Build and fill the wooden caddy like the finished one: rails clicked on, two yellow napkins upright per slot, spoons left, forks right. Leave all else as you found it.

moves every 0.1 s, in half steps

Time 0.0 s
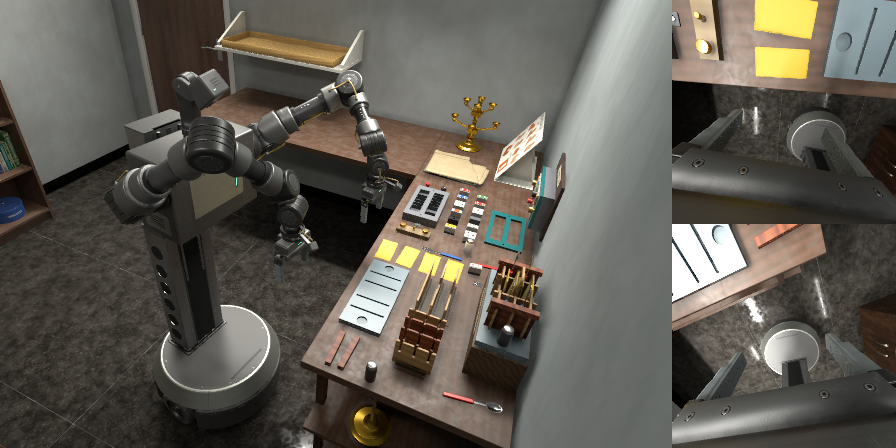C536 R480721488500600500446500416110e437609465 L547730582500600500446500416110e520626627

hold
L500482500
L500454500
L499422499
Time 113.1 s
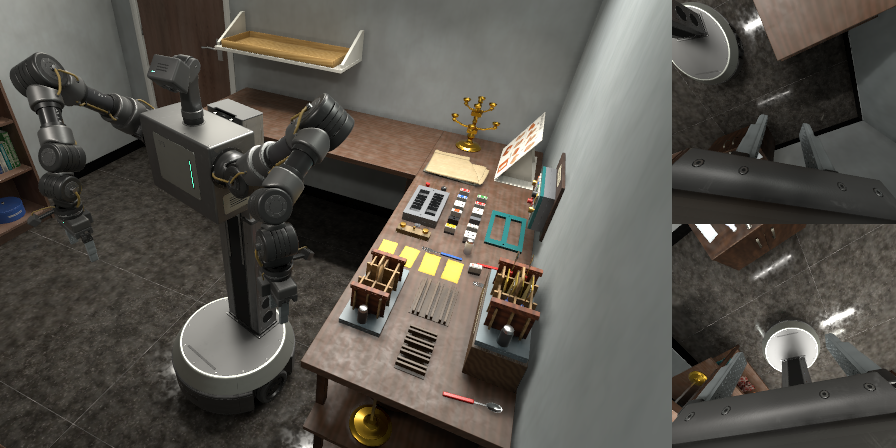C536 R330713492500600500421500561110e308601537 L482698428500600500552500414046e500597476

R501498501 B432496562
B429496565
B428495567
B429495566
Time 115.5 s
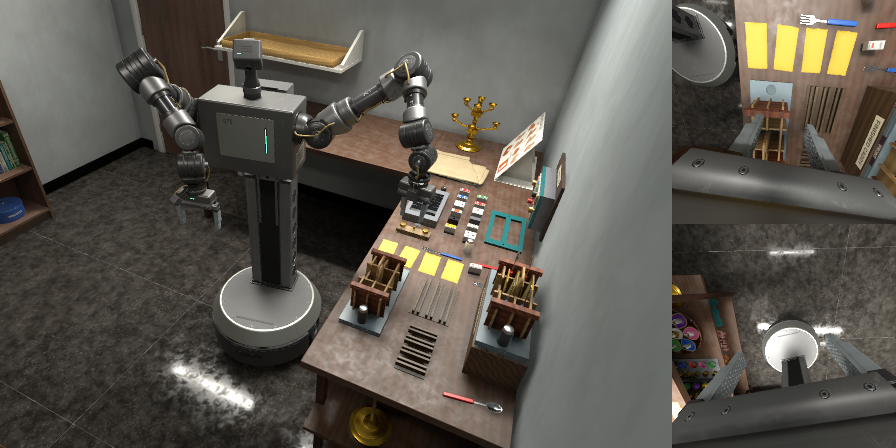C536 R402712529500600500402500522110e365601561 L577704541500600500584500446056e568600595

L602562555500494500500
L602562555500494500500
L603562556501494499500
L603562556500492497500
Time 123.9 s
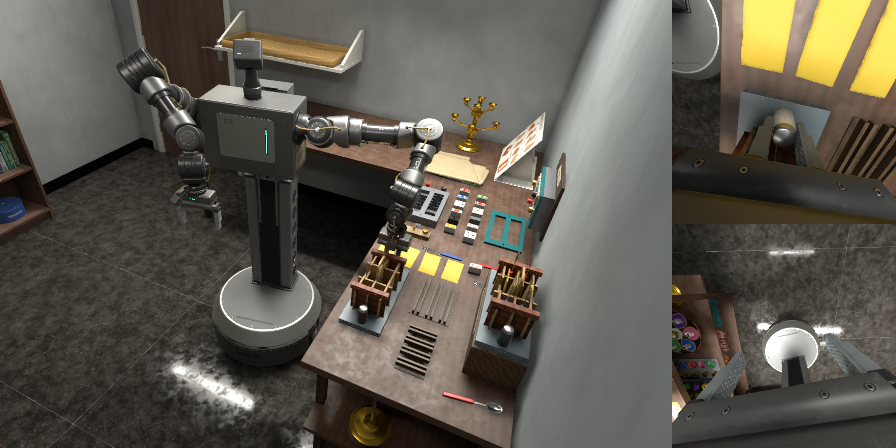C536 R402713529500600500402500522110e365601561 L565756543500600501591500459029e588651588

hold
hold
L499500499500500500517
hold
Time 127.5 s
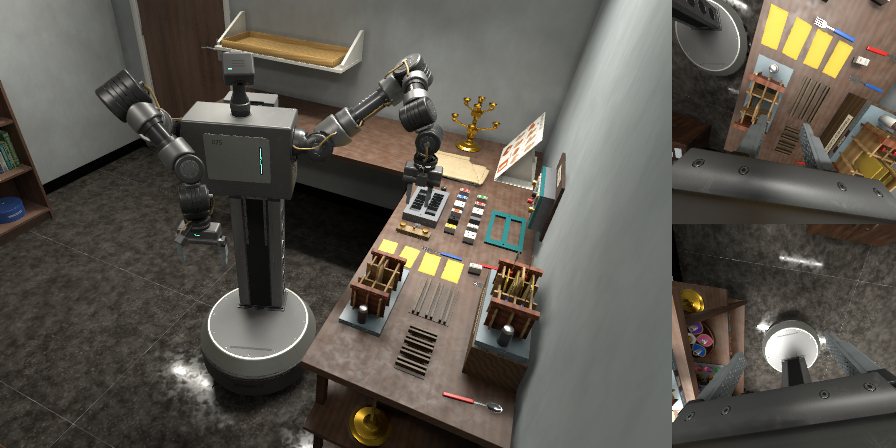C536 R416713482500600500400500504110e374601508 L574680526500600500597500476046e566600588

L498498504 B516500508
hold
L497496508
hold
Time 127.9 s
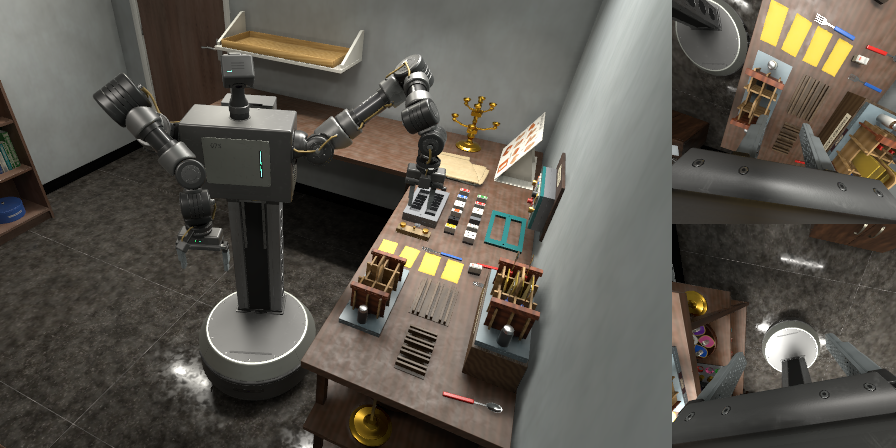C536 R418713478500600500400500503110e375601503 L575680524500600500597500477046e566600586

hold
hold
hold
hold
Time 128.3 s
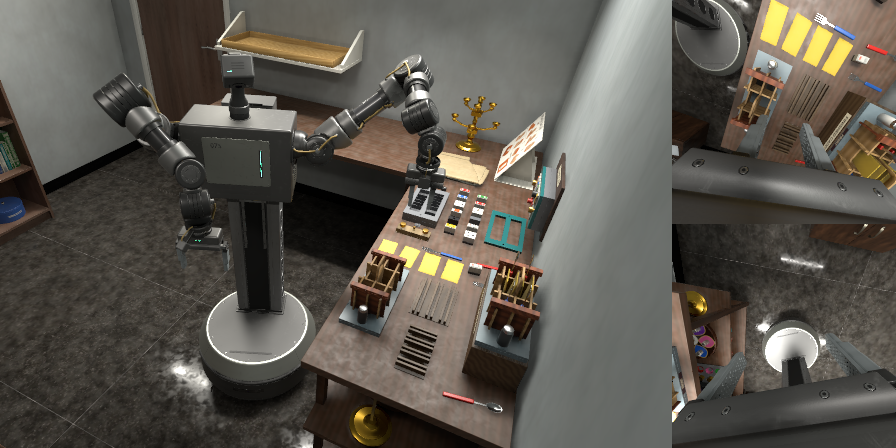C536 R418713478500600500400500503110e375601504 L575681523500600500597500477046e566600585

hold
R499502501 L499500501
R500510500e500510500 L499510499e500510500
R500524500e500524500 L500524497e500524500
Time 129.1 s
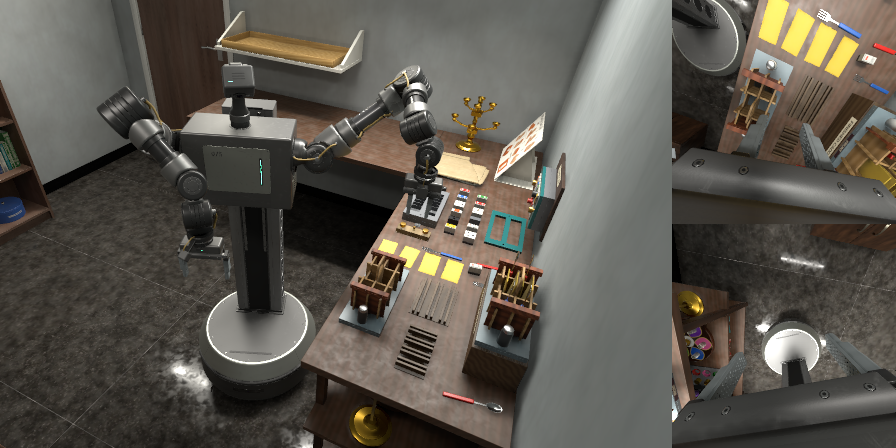C536 R418723479500600500400500503110e376610503 L574690524500600500597500477046e567609585

R499546499e499546499 L500546500e500544500
R500540500e499542501 L500540500e499542499
R499544501e500544500 L499542501e500544500
R500542500e500542500 L500542500e500544500
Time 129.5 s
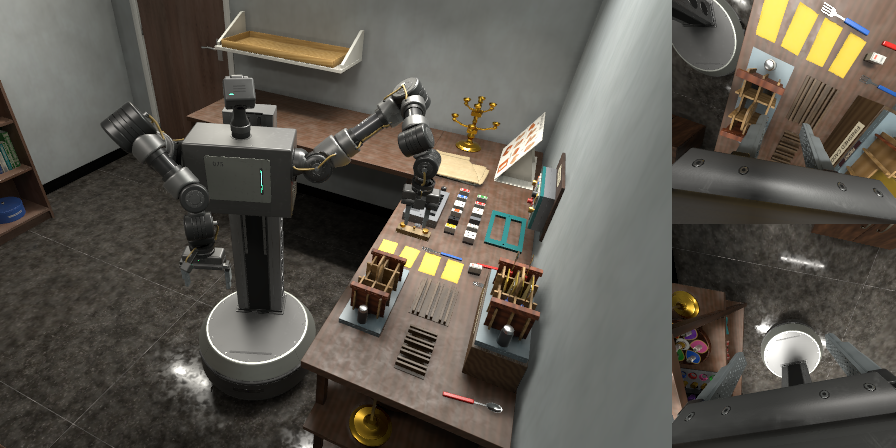C536 R418732479500600500400500503110e375619503 L574700524500600500597500477046e567618585

R500542500e500542500 L500542500e500542500
R500542500e500542500 L500542500e500542500
R500540500e499540501 L500540500e497540500
R499542501e500542500 L499542501e500544500
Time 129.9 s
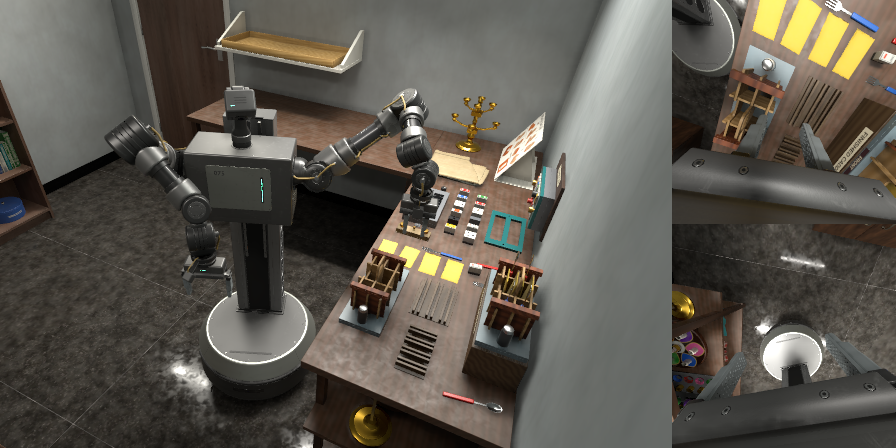C536 R418740479500600500400500503110e376628503 L575708524500600500597500477046e567627585

R500542500e500542500 L499542501e500544500
R500536500e498538504 L500536500e497540500
R500522500e498528507 L500522500e492528500
hold
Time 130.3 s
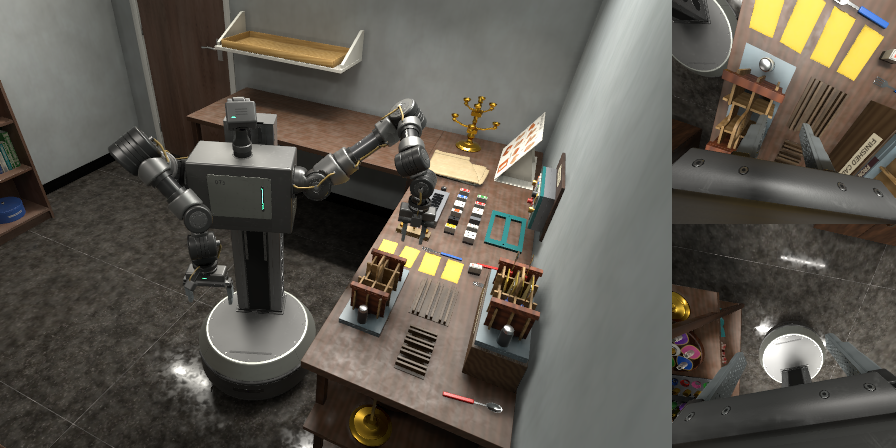C536 R418748479500600500400500503110e375636503 L575716524500600500597500477046e567635585

hold
hold
hold
hold
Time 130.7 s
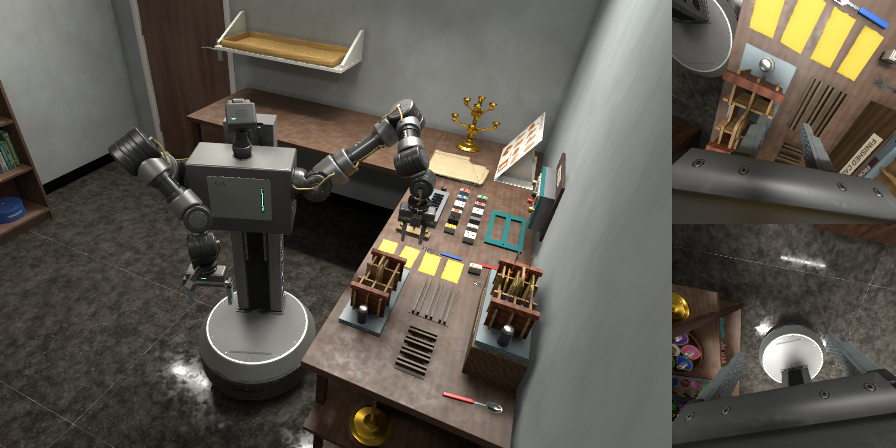C536 R418748479500600500400500503110e375636504 L574715524500600500597500477046e566635585

L506502503496482498488
L511500506493462498500
L517500512487446498500
L522500515486436497500e498510544
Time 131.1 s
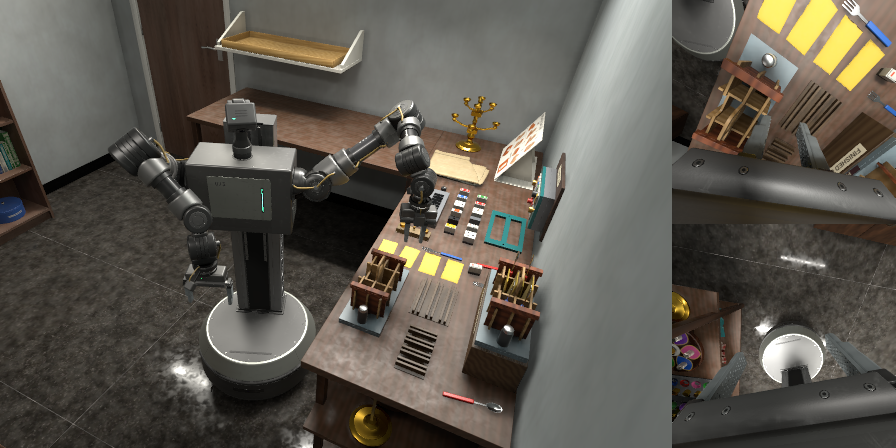C536 R418748479500600500400500503110e375636504 L576716525501600496600499499034e567637590

L524500516486430497500e488498542
L522498515486430497500e489500538
L524498513485430495500
L525498515486430494500
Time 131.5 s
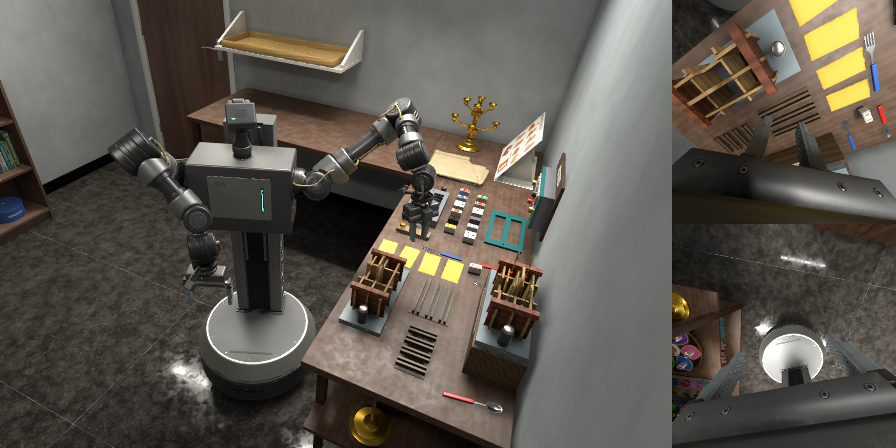C536 R418748479500600500400500503110e375636504 L581715528508599487588499547034e566638598

L528500518487430493500
L526498519489428491500
L525498518490430490500
L525498518492430488500
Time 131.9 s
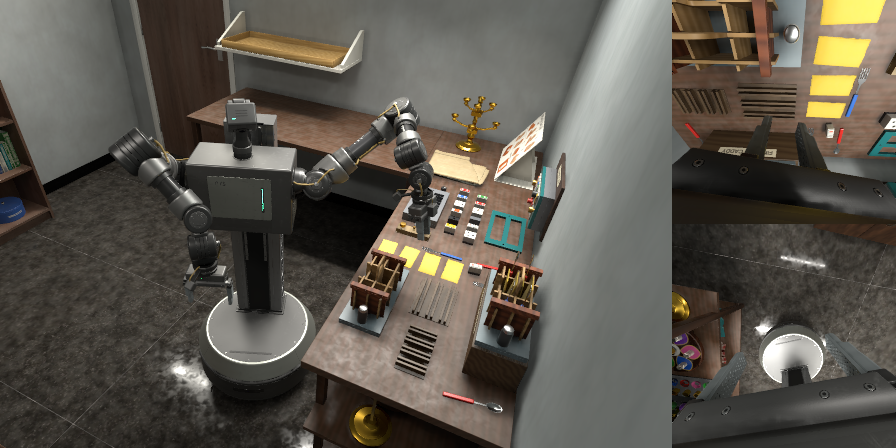C536 R418748479500600500400500503110e375636504 L587715532521597487555500583034e565639602

L526500519493430487500
L526500522495430486500
L526500525498428486500e487470460
L523502525500430486500e476454443
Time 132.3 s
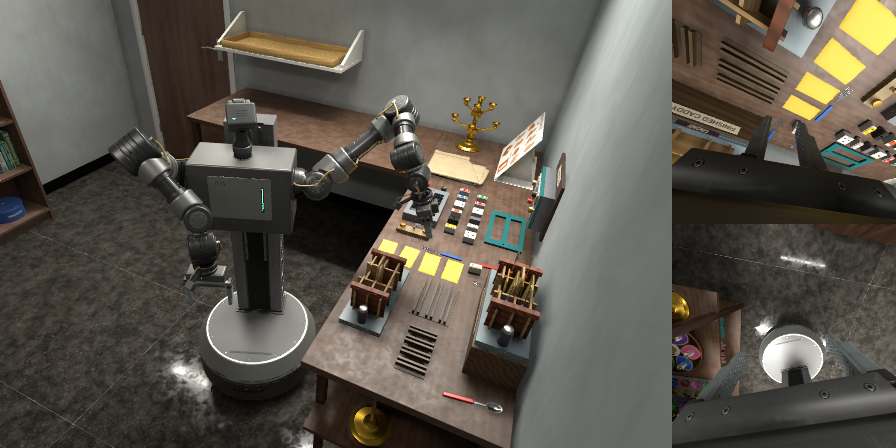C536 R418748479500600500400500503110e375636504 L592715536534594497508500600034e563635597

L523518525503430486500e485462429
L523542525505430485500e503484417
L522576526506430486500e518502397
L522602526507430487500e532526386
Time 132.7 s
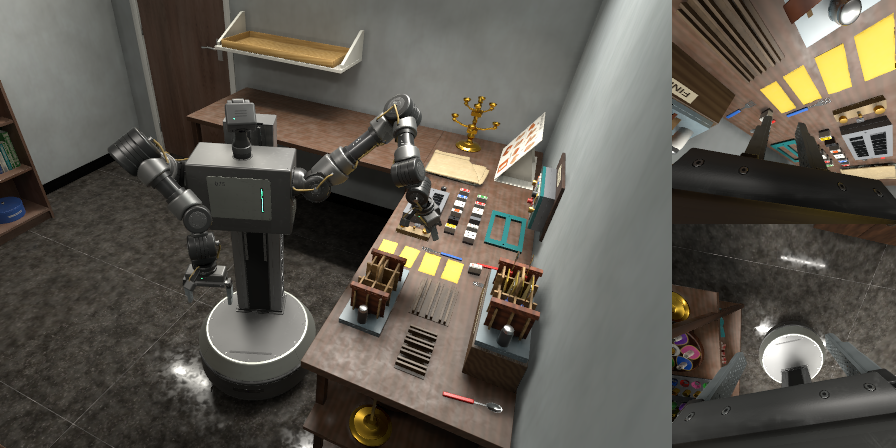C536 R418748479500600500400500503110e375636504 L597723541540590519460499592034e563630580

L519618526509428489500e538544375
L518620524509430489500e542568382
L516614526509434489500e545582399
L512608524507438490500e536584410
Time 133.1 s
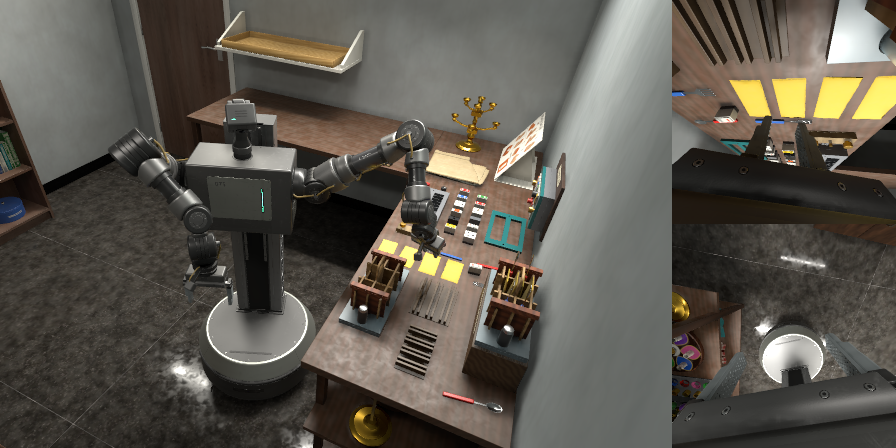C536 R418748479500600500400500503110e375636504 L601747546532585543422498562034e572643557

L509584519506452492500e526566437
L507556513504468496500e518550464
L503526506501484499500
hold
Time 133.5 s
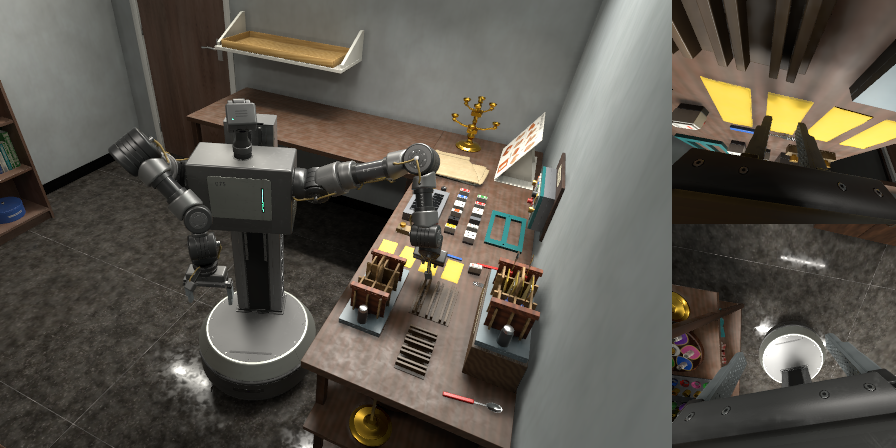C536 R418748479500600500400500503110e375636504 L603760549523582553408499540034e576654548

hold
hold
hold
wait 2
L497512500
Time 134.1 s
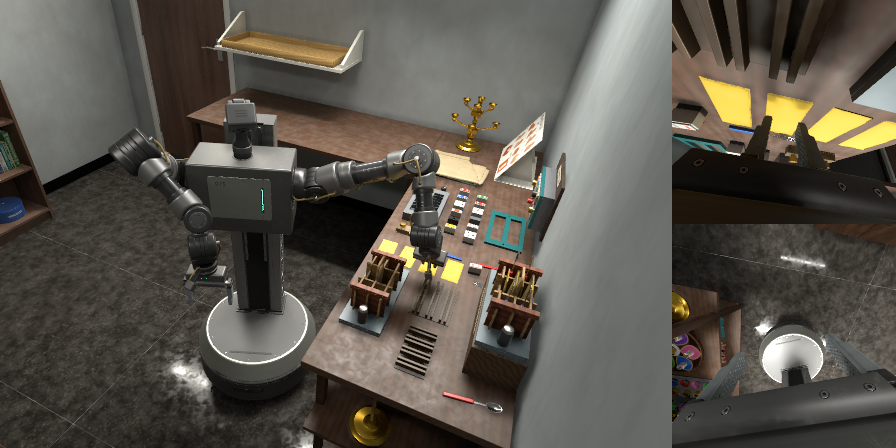C536 R418748479500600500400500503110e375636504 L602760549523582553408500540034e576654548

L496524501500500497500
L497530503
L497526503
L497516503
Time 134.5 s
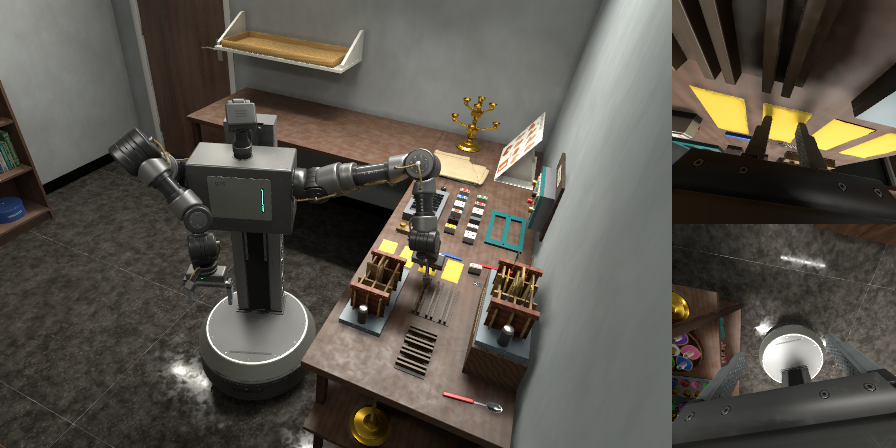C536 R418748479500600500400500503110e375636504 L602765550524582553408501540034e577658547

hold
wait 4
L500502500
L500504500
L500504500
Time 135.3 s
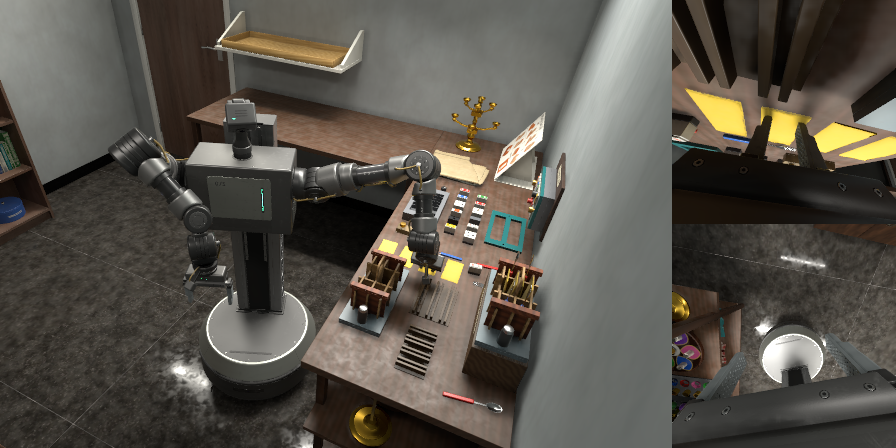C536 R418748479500600500400500503110e375636504 L602766550524582553408501540034e578659547

L500504500500500500490
L500506500500500500490
L500506500499500501494
L501504501499500501503
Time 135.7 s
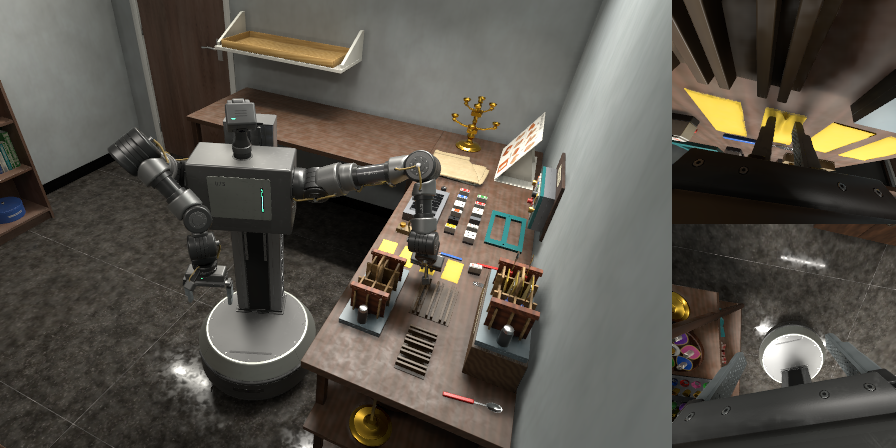C536 R418748479500600500400500503110e375636504 L602766550524582553408501540024e578659547

L501504501500500500495
L500506500
hold
L501504501
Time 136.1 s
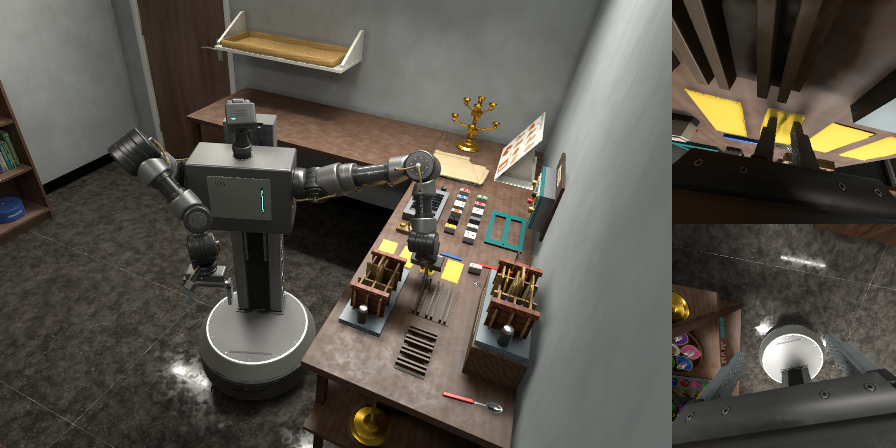C536 R418748479500600500400500503110e375636504 L602766550524581553408501540021e578659546

hold
hold
L500506500499500501492
hold
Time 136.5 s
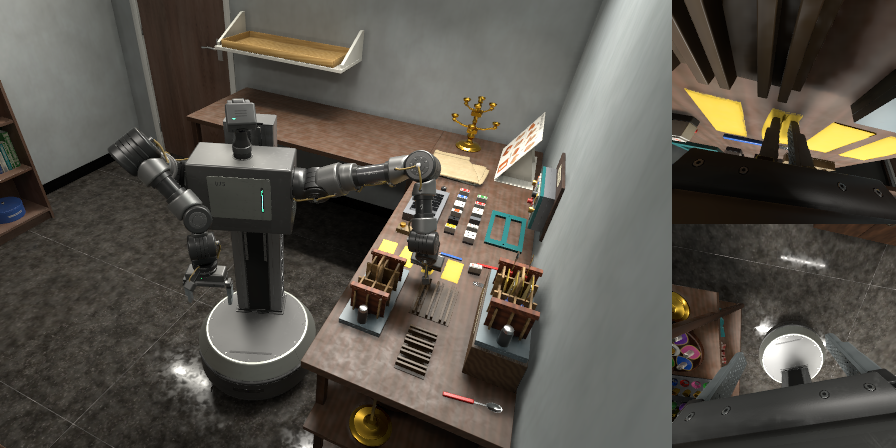C536 R418748479500600500400500503110e375636504 L602766550524582553408500540011e578659547

hold
hold
L501504501500500500494
L501506501500500500494
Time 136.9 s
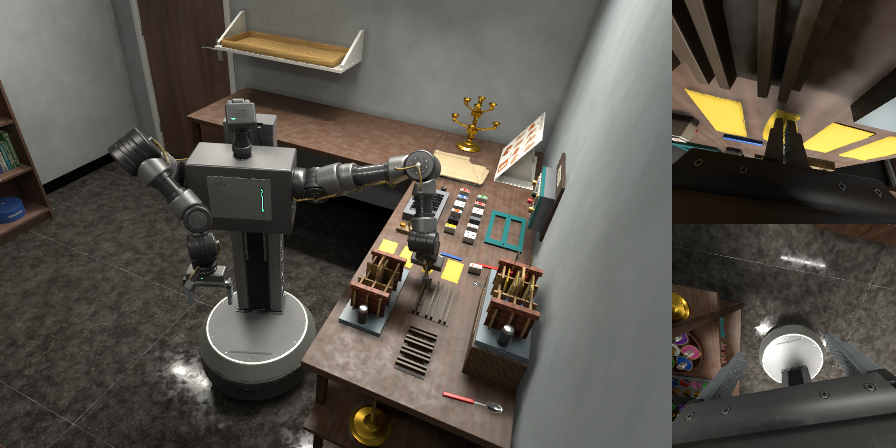C536 R418748479500600500400500503110e375636504 L602766550524582553408500540003e578659547

hold
hold
L501504501
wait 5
L500506500
hold
L501504501
hold
hold
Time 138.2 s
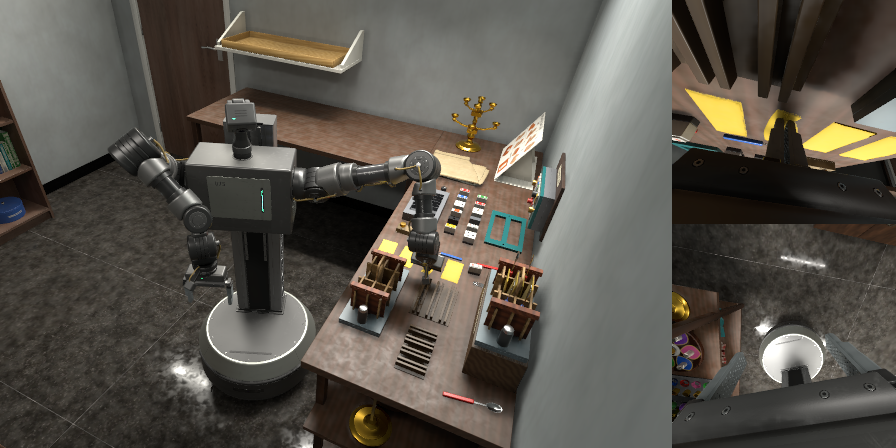C536 R418748479500600500400500503110e375636504 L602766550524582553408500540003e578659547

hold
hold
L500506500
hold
L501504501
hold
hold
hold
hold
L500506500
hold
L500504500
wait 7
L501506501
hold
L500504500
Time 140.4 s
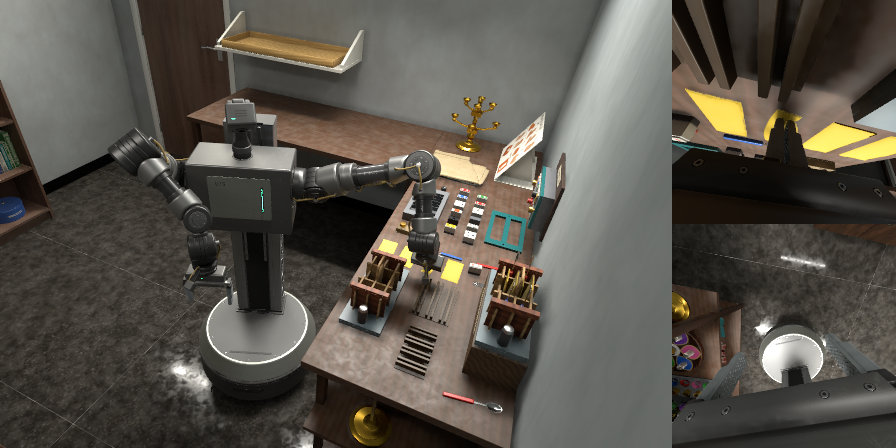C536 R418748479500600500400500503110e375636504 L602766550524582553408501540003e578659547

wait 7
L501506501
hold
L500504500
hold
hold
hold
L501506501
hold
hold
hold
L501482501
L499456499497500503500
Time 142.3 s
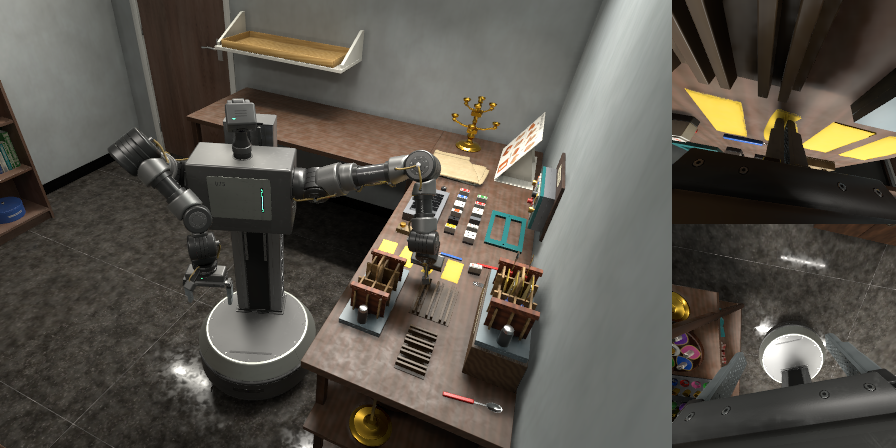C536 R418748479500600500400500503110e375636504 L602765550524582553408500540003e578658547

R500500500 L493428490493508507500
L482410481487518512500
L475392471480526517500
L473384465474530519500
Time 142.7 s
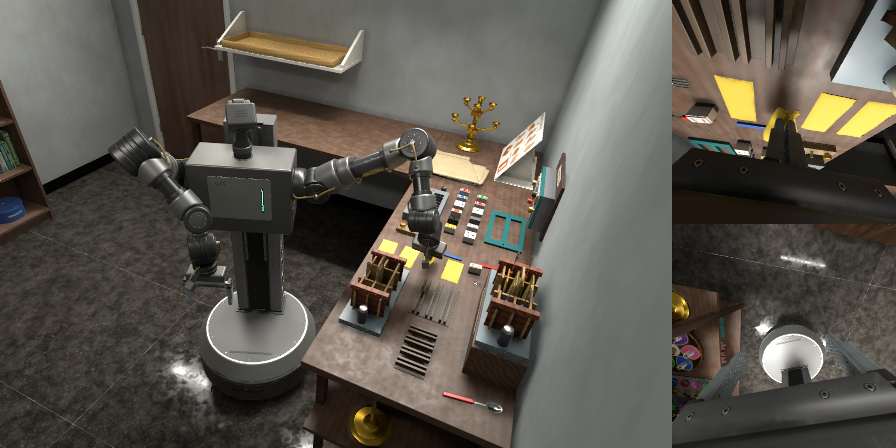C536 R418748479500600500400500503110e375636504 L599748546522588543413498550003e571642557

L470378463471534522500
L467380462471534522500e457444605
L464384460471538525500e464460598
L460394455471540528500e477482586
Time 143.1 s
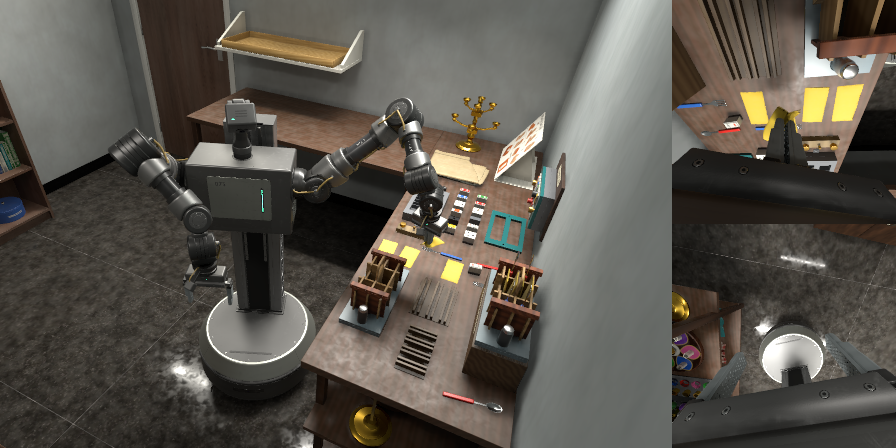C536 R418748479500600500400500503110e375636504 L592724538516597519429498570003e562629578

L456422451472544535500e498506565
L452456449472548540500
L449482449476550545500
L447494451479550545500
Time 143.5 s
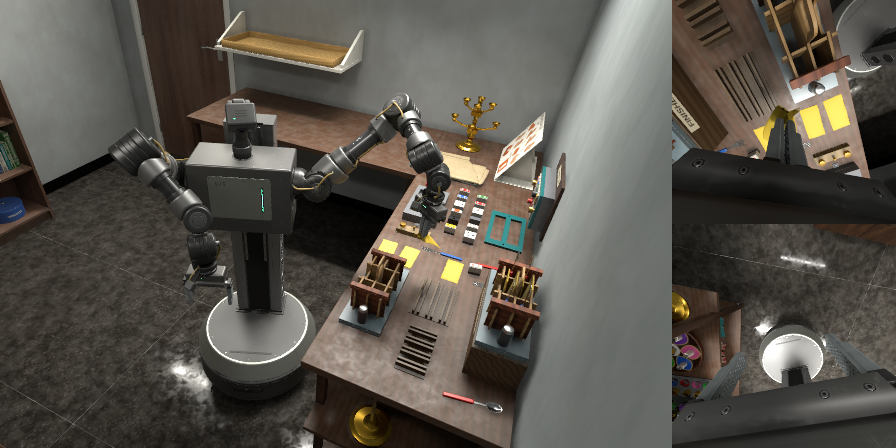C536 R418748479500600500400500503110e375636504 L583712528492600498456498590003e563631588

L445498453483550549500
L444498456487550551500
L446498458492548549500
L446496461495548549500
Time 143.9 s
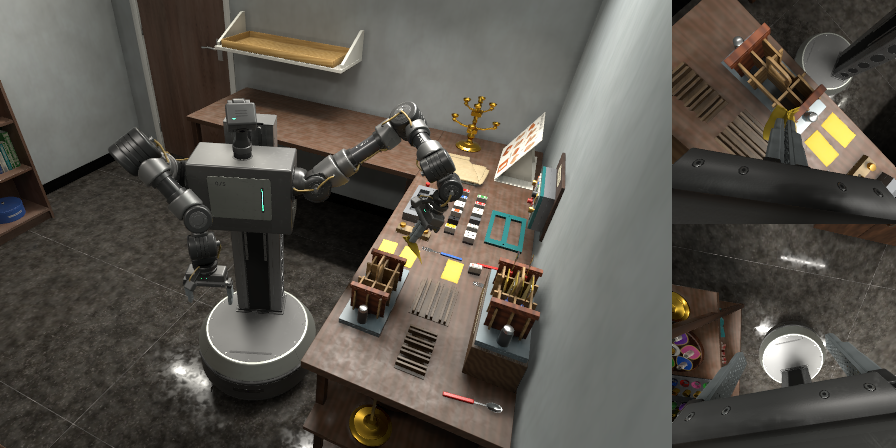C536 R418748479500600500400500503110e375636504 L572711519458591498490498599003e567635578

L447494465496548551500
L448492466499550551500
L453492468500548550500
L455494471500544547500e462502373
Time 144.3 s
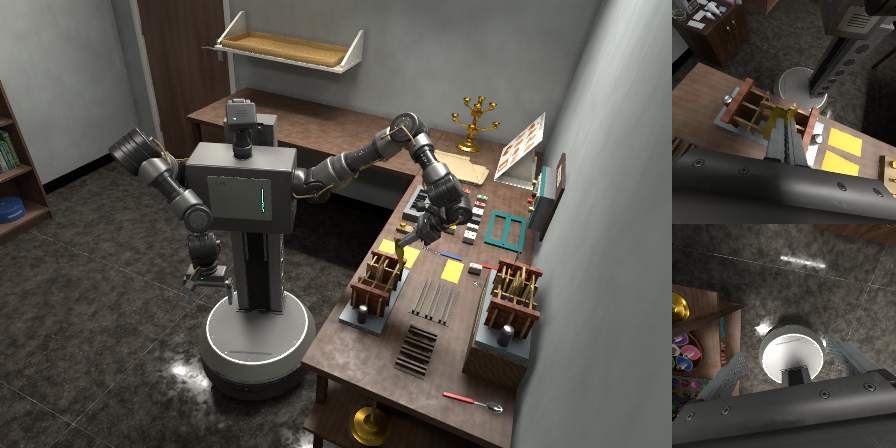C536 R418748479500600500400500503110e375636504 L562710512431571516524502597003e563634552

L467504479501534535500
L479512490499522523500
L490510496500510511500
L496504498
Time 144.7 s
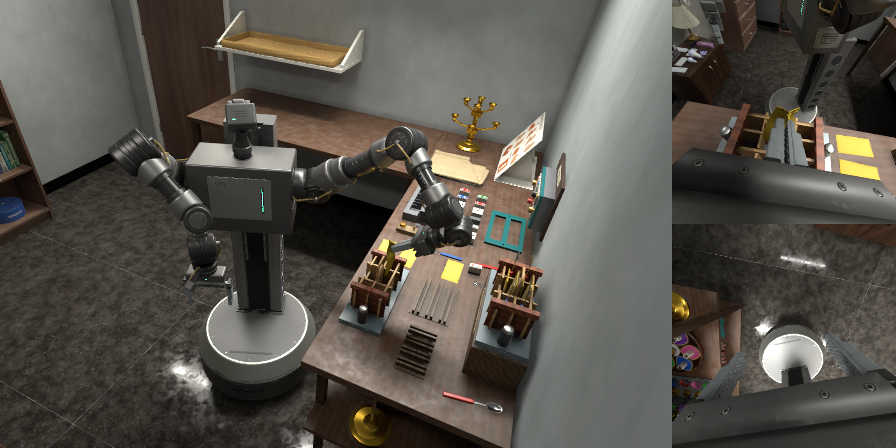C536 R418748479500600500400500503110e375636504 L557712509423557529541508591003e560637539

hold
hold
hold
hold
hold
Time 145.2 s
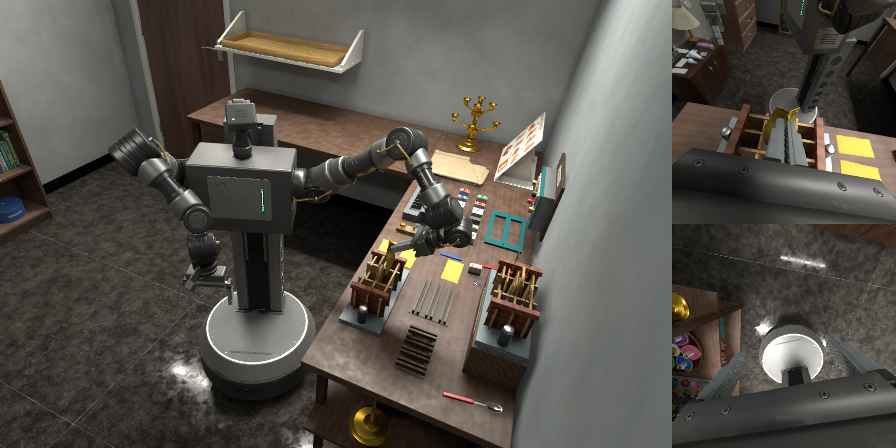C536 R418748479500600500400500503110e375636504 L557712509423557529540508591003e560637539

L497516500504498502500
L494532500507498502500
L494544500506498503500
L499546499503500503500
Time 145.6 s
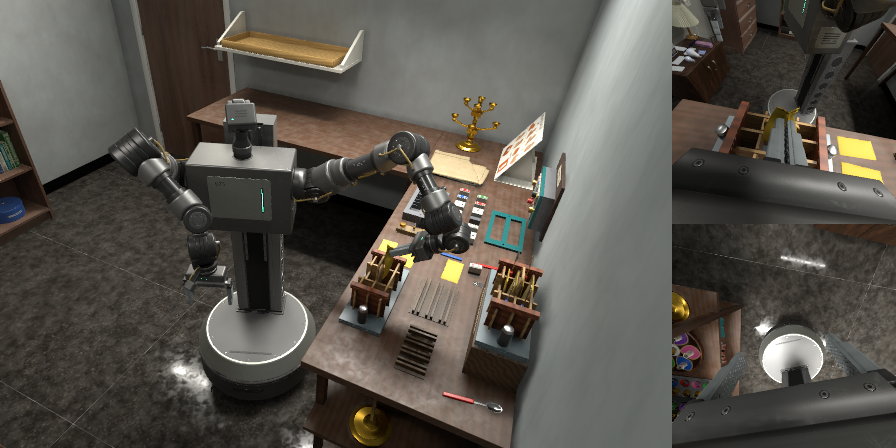C536 R418748479500600500400500503110e375636504 L556717508422555530539505592003e563641538

L499550501
L499548501501500501500
L499546501501500504500
L501544499503500506500
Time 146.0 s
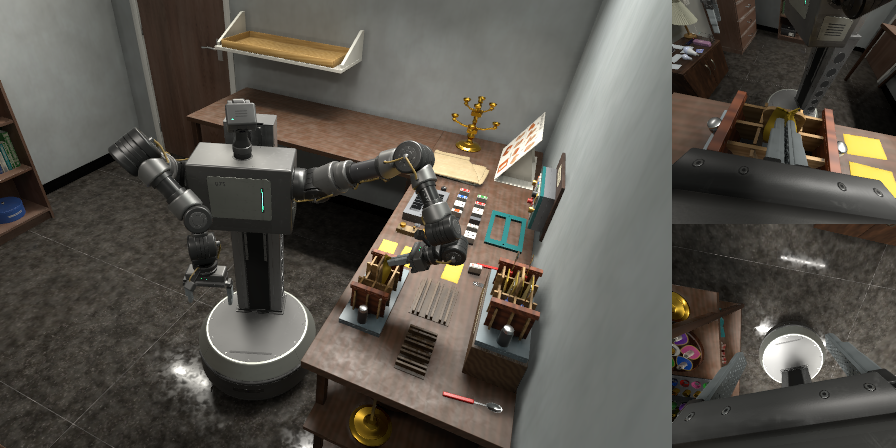C536 R418748479500600500400500503110e375636504 L556727509421553531539505592003e568648536

L501544499504500510500
L501542499507500513500
L503538500507500513500
L503532500504500510500
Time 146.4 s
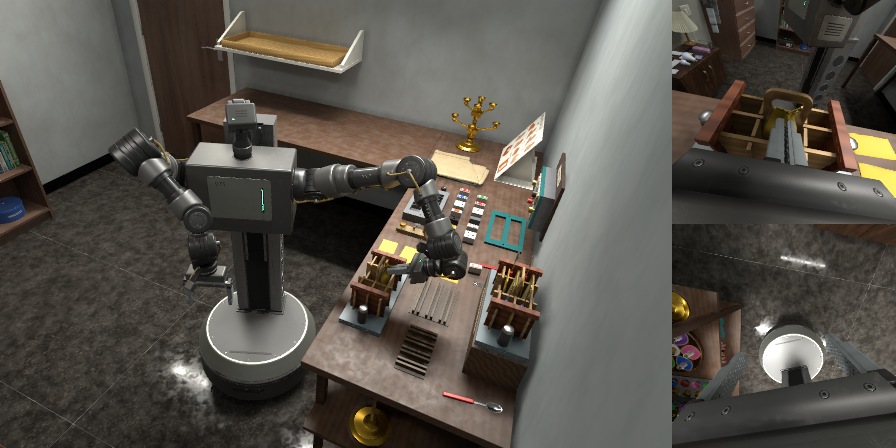C536 R418748479500600500400500503110e375636504 L556735508417545533539504592003e570657531

L503528500501498507500
L500522500501498504500
L500512500
hold
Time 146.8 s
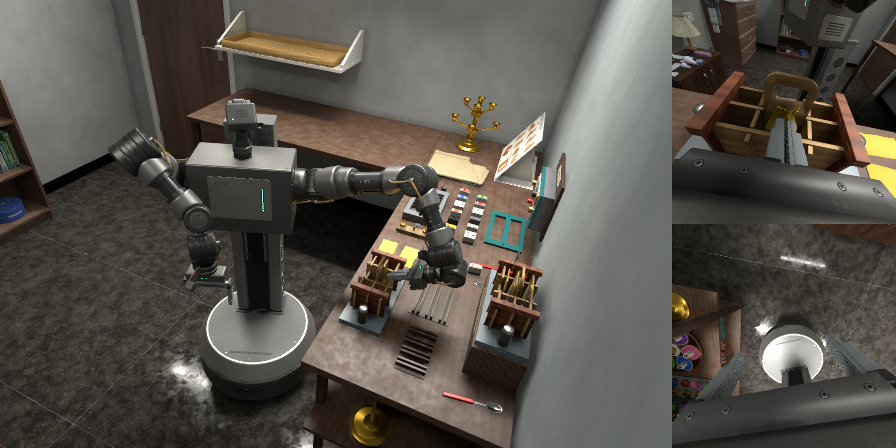C536 R418748479500600500400500503110e375636504 L557740508415542533538505592003e572662530

hold
L500500500500500500521
hold
hold
